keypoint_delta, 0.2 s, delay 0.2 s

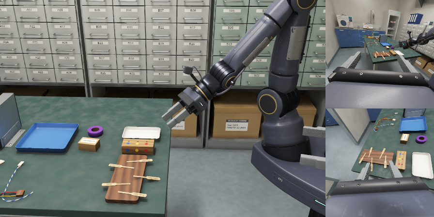R 16 493 909, -77 57 -28, -25 13 96, 53. L 307 383 594, -92 7 39, 39 -1 92, 110. Camera 653, 0 44 90, 100 1 0

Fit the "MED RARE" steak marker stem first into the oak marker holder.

R468534434508539556528524502 L500500499500501501500500501
